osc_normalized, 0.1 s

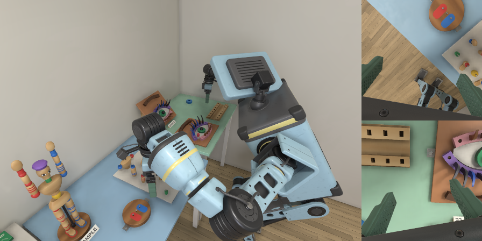R 429 -406 924, 0 0 -100, -6 100 0, 80. L 501 427 997, 1 0 -100, 34 -94 0, 110. Base. Camera 299 818 1492, 22 -82 -53, -97 -26 -1

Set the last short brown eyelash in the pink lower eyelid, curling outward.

done
